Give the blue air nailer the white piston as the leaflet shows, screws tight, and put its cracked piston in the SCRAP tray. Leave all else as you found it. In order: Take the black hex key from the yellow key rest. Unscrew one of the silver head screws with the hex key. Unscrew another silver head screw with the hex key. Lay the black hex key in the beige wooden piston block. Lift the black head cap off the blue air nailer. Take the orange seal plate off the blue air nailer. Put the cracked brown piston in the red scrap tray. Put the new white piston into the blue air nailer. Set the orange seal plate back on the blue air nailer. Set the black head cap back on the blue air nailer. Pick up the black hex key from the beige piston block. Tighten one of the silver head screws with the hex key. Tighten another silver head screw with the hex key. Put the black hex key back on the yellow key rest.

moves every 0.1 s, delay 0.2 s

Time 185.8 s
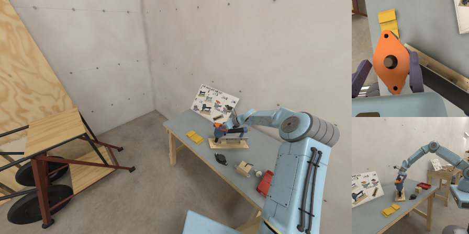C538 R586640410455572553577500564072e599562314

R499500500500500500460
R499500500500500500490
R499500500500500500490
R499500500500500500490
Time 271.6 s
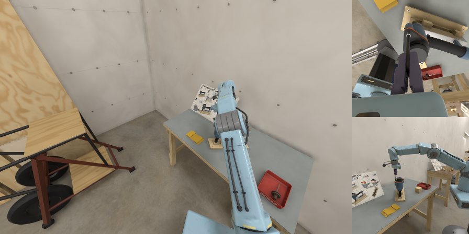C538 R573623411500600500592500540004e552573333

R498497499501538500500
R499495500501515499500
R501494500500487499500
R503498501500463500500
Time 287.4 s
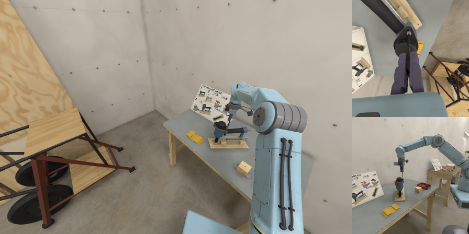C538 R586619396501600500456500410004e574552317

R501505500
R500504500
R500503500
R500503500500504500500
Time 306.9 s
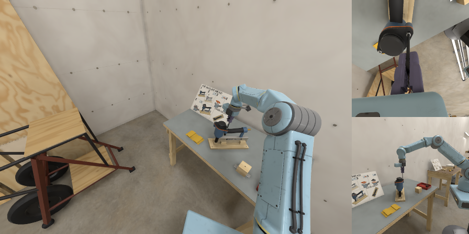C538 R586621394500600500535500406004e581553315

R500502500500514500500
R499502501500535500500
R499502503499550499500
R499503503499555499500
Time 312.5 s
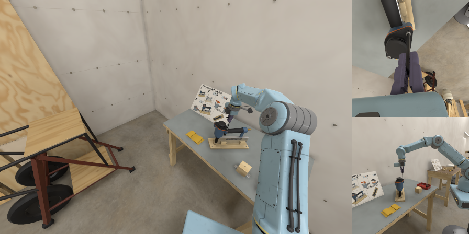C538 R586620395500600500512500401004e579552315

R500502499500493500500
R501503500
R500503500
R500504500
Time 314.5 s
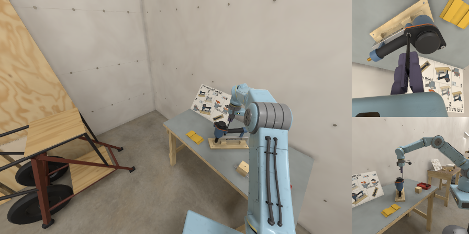C538 R587621397500600500407500537004e568554320

R503503498499557499500
R503503497499556499500
R502503497499557499500
R501503496499557499500
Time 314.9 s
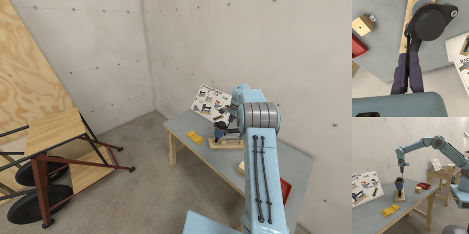C538 R589622397500600500465500594004e562555321

R500502496500556500500
R499502496500557500500
R498502496499557500500
R498502496499557500500
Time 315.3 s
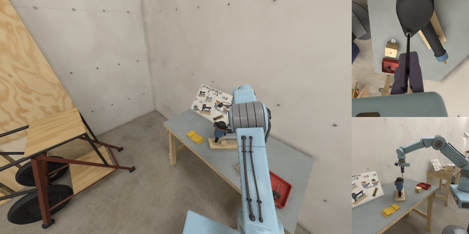C538 R589622395500600501546499589004e556556322

R497502497500556500500
R497500497500556499500
R496500498499556499500
R497500499500554500500
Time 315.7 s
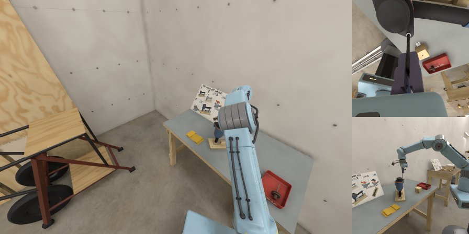C538 R588622394500600500599500514004e547559324

R498498499500532500500
R499495499500507500500
R501495500500479500500
R503498500500456500500
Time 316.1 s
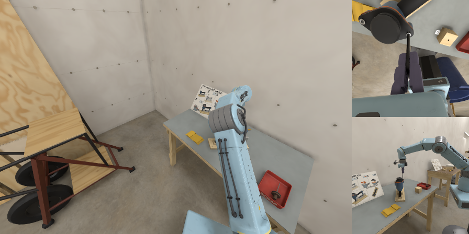C538 R587622393500600500594500465004e543562326

R504500501500445501500
R504499502500442501500
R503499503500442500500
R502500504500443500500e515497497
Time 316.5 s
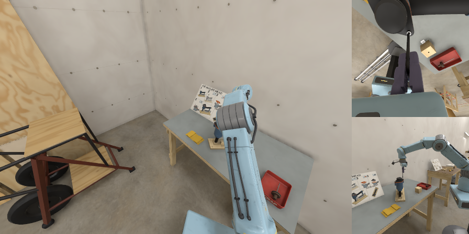C538 R588621394500600500592500539004e550557323

R501500504500444501500e514498498
R500500503499444501500
R500500503500444500500
R499500504500444500500
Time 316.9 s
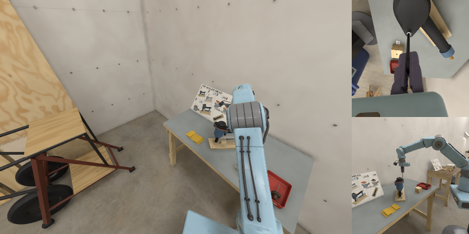C538 R589621395500600500541500591004e555556322

R498499504500443501500
R498500503500444501500
R498500502500443500500
R497500501500443500500
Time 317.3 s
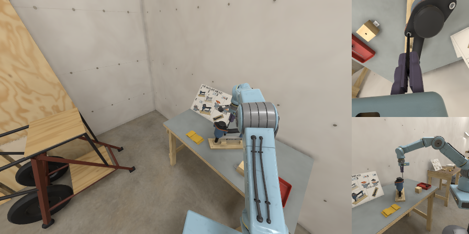C538 R588621397500600500449500586004e563555321

R496500501500444501500
R496500500500443501500
R496500499500444501500
R497500498500444501500
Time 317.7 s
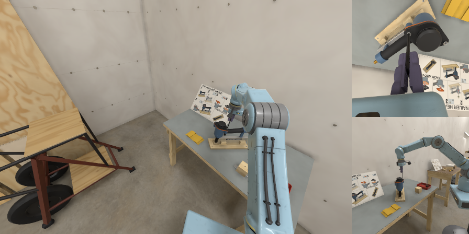C538 R587621397500600500404500528004e567554320

R498500498500444501500
R498500498501445501500
R498499497501445501500
R499499497500447500500
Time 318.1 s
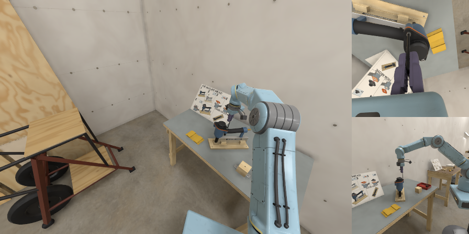C538 R586621396500600499415499447004e572554318

R499500497500446500500
R500501497500446501500
R501500496500447501500
R501501497500458501500
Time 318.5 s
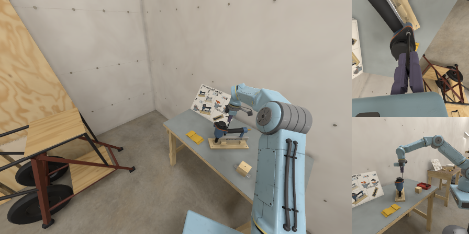C538 R586621395500600500481500402004e577553316

R501501499500474501500
R501501499500488500500
R500502500
R500503500
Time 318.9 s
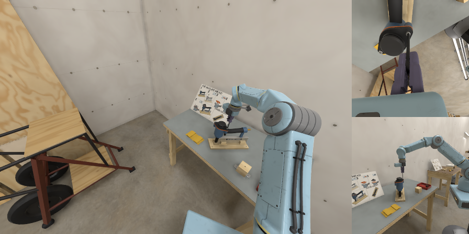C538 R586621394500600500533500406004e581553315

R500504500500500500500
R500503500
hold
hold
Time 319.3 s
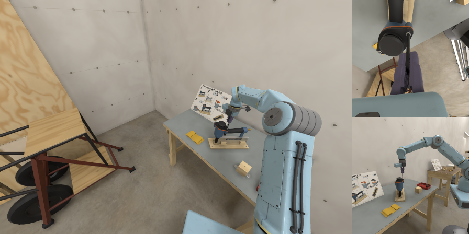C538 R586622394500600501535500406004e581553315

R500502501499523500500
R499502502499546500500
R499502503500555499500
R500501503500555499500
R501500503499555499500
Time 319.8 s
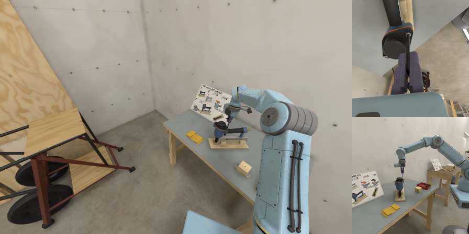C538 R586622395499600500502500400004e579553316

R501500503499555499500
R502500502499554498500
R502501502499555499500
R503501502499555499500
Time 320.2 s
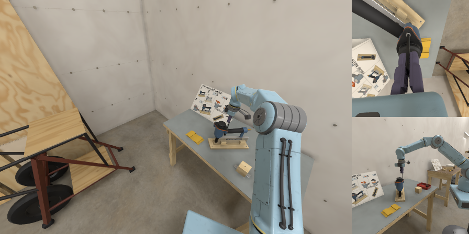C538 R586622396499600500428500431004e574553317

R503500501499555499500
R503500500499555499500
R503500499499555499500
R503500499499555499500
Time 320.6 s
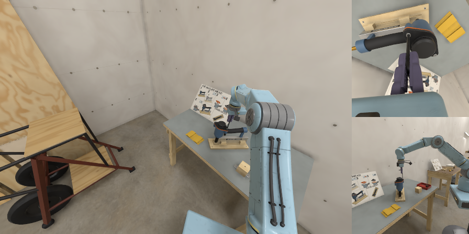C538 R587622397500600500400500506004e569554319

R503500498499554499500
R503501497499555499500
R503501497499555500500
R502501496499554500500
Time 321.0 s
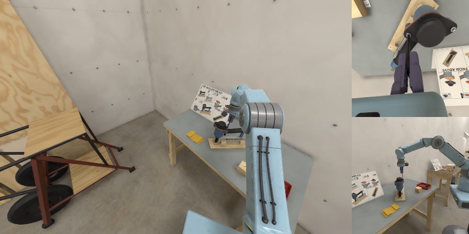C538 R588622397500600500437500578004e564555321

R501500496499554499500e483503503
R500500495499555499500e481503503
R500500496500551499500
R500498497500531500500
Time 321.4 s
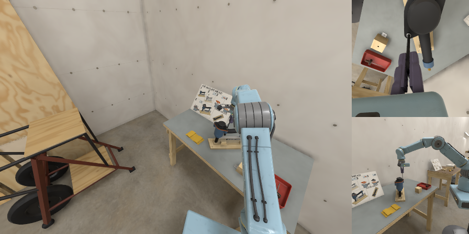C538 R589623396500600500514500599004e558556322

R500495499499504500500
R501495501499476500500
R501497502500456501500
R500500504500447501500
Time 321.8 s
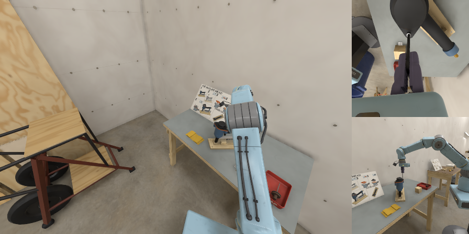C538 R589622395500600500555500583004e554556322

R499500504500444501500
R498500504500444501500
R498499503500444500500
R497500502500445500500
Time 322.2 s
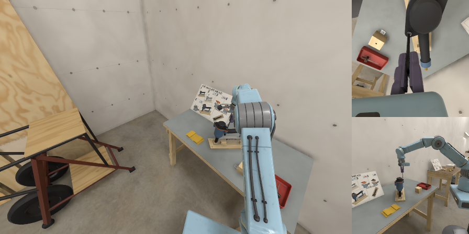C538 R589621396500600500485500599004e560555322

R496500501500444501500
R497500501500444501500
R496500500501444501500
R496500500501456501500
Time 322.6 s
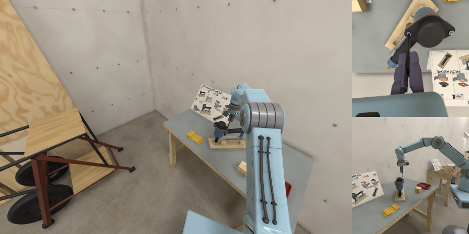C538 R588621397500600499417500555004e566555320

R498500499500473500500
R500501500500488500500
R499502500500496500500
R500503500
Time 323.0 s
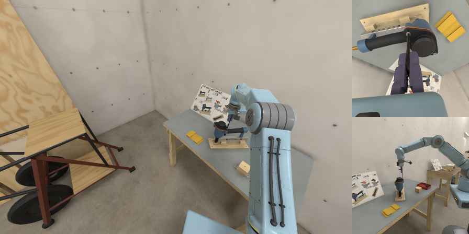C538 R587621397500600500400500492004e570554319

R500504500
R500503500
hold
R500503500
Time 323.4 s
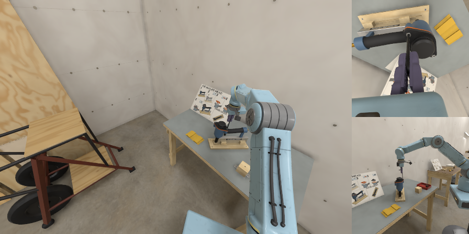C538 R587622397500600500400500490004e570554319

hold
hold
R500501500
R500497500
R500494500
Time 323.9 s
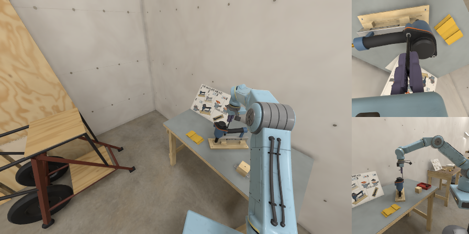C538 R587623397500600500400500490004e570554319

R500492500
R500494500
hold
hold
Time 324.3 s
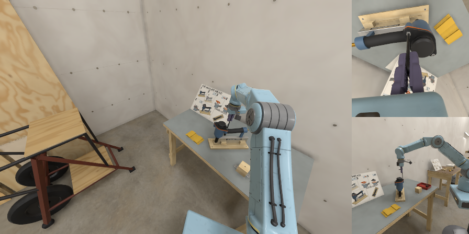C538 R587620397500600500400500491004e570554319

hold
R499503500
R499505500
R500505500
R500503500
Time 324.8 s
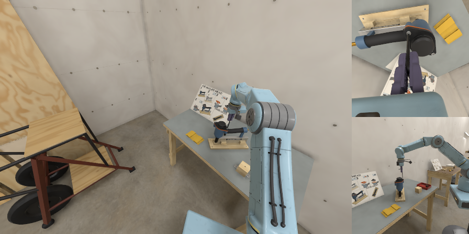C538 R586620397500600500400500491004e570554319

R500503500
R500502500500501500500
R500502500500509500500
R501501500500517500500
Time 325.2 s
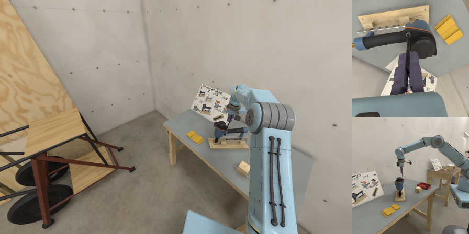C538 R586622397500600500400500491004e570554319

R501501500500521500500
R501500500500521500500
R501500500499522500500
R501500500499521500500
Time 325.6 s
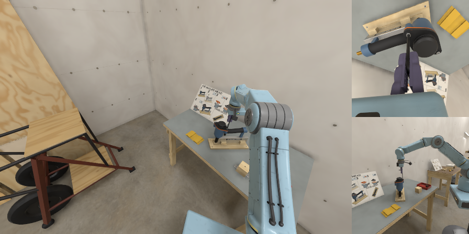C538 R587623397500600500401500512004e569554320

R501500499500521500500
R501500499500522500500
R501500499499522500500
R501500499499521500500
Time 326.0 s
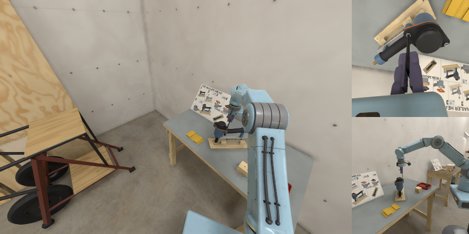C538 R587623397500600500409500542004e567555320

R501500499500521500500
R501500499500522500500
R501500499499521500500
R501500499499521500500
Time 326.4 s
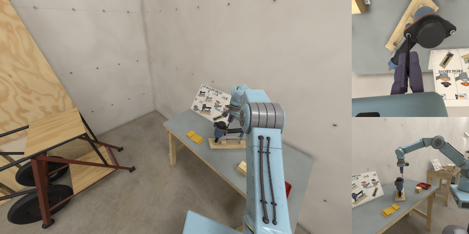C538 R588623397500600500428500569004e565555321

R501500499500521500500
R501500498500521500500
R501500498499521500500
R501500498499521500500
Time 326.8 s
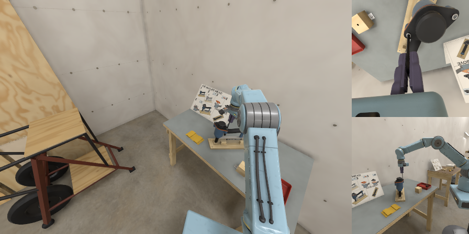C538 R588623397500600500454500589004e563555321

R501500498500522500500
R500500498500521500500
R500500498499521500500
R500500498499521500500
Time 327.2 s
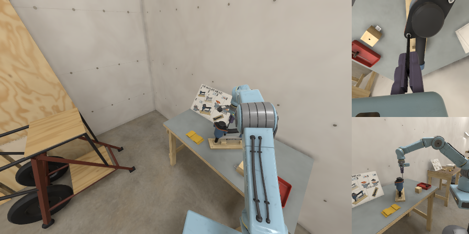C538 R589623396500600500485500599004e561555321

R500500498499521500500
R500500498499521500500
R500500498500522500500
R500500498500522500500
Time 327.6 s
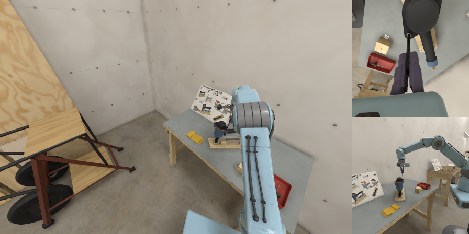C538 R589623396500600500520500598004e558556322

R500500498499521500500e491504502
R500500498499521500500
R499500498499521500500
R499500498500521500500
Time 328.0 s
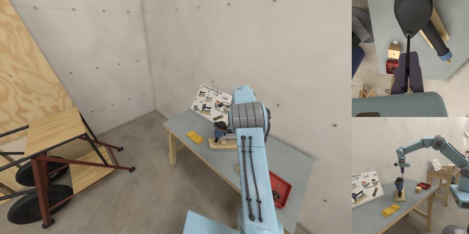C538 R589623395500600500547500588004e555556322

R499500498500521500500
R499500498499522500500
R499500498499521500500
R499500498499521500500
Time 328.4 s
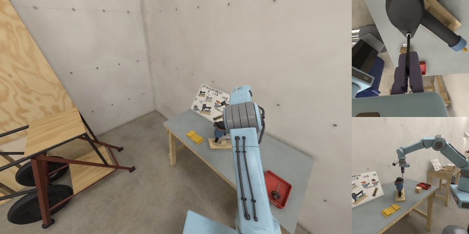C538 R589623395500600501573500568004e552557323

R499500498499521500500
R499500498499521500500
R499500498500521500500
R498500498500522500500
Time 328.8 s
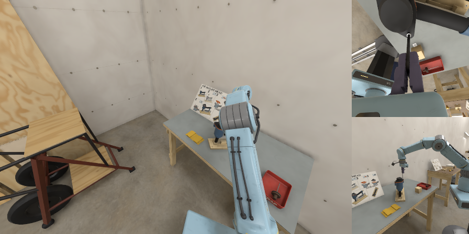C538 R588623394500600500591500542004e549558324

R498500499499522499500
R498500499499521500500
R499500499499521500500
R499500499500520500500
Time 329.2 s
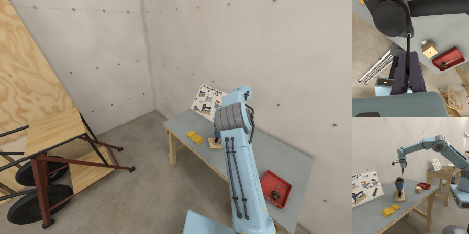C538 R588623394500600500599500510004e546560325

R499500499500513500500
R500500500500497500500
hold
hold
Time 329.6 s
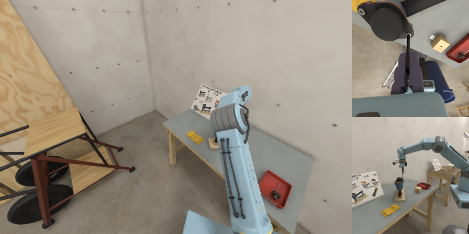C538 R587623394500600500599500484004e544561325

hold
hold
R500500500500507500500
R499500499500514500500
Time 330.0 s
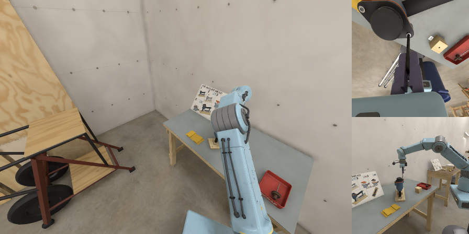C538 R587623394500600500599500490004e545561325

R499500499500517500500
R499500499500517500500
R499500499500517499500
R499500500500517499500
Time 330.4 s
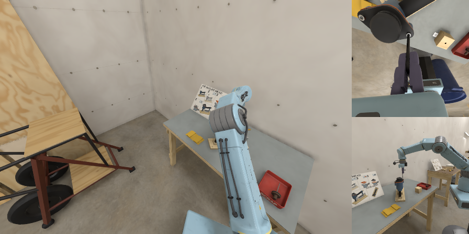C538 R587623394499600500596501471004e543562326

R499500500500511500500
hold
R500500500500502500500
hold
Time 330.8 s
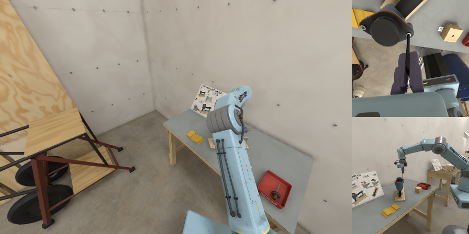C538 R587623394499600500589501455004e542563327

hold
R500500499500488499500
R501500499500477499500
R501500500500483500500
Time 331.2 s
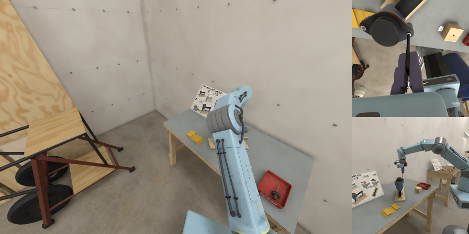C538 R587623394499600500590500456004e542563327

R501499500500494501500
hold
hold
R500497500
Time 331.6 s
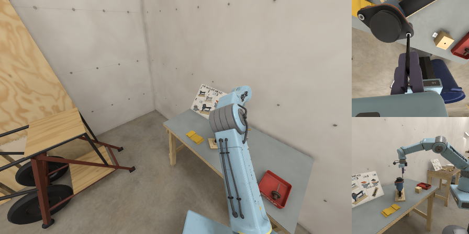C538 R587623393500600500597500475004e543561326

R500494500
R500493500
R500494499500498500500
R502495496500492500500
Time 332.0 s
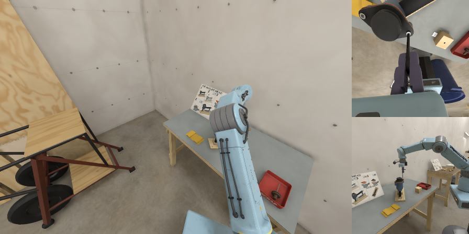C538 R587621393500600500597500475004e544561325

R505498492500484500500
R508502487499474500500
R509505483500466500500
R510509480500461501500
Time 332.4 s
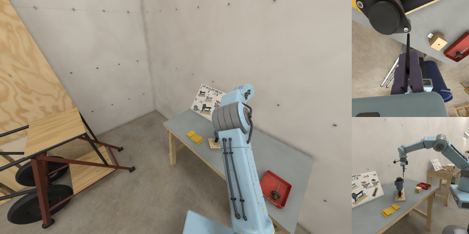C538 R589620390500600500600500498004e545557323

R510513480500458501500
R511516481500456500500
R510516481500456500500
R510517480499455500500
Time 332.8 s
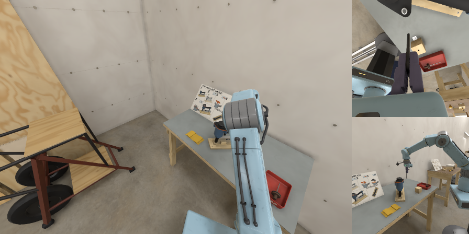C538 R593624383500600500587500550004e549551318

R510518481499456500500
R510518481500456501500
R511517481500455501500
R511517481500455501500
